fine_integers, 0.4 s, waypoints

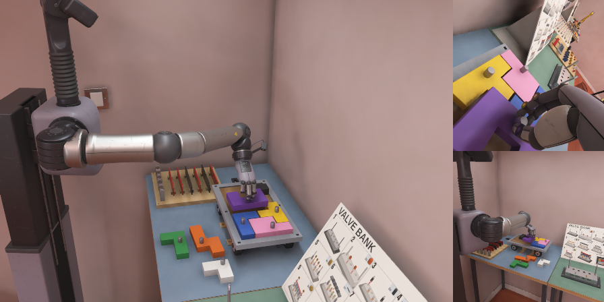R 585 21 136, -1 6 -100, 23 -97 -6, 6, tips 13 31 104, 20 50 105, 5 49 104, -8 36 47. Base. Camera 558 -1222 873, -3 91 -42, 100 4 1
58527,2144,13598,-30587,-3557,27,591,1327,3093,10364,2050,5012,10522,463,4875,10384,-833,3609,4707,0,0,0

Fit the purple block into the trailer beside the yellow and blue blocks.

58300,2333,12814,-31162,-2766,-177,0,1508,4179,9964,1895,4271,10270,458,4564,10245,-831,3585,4724,0,2,-3
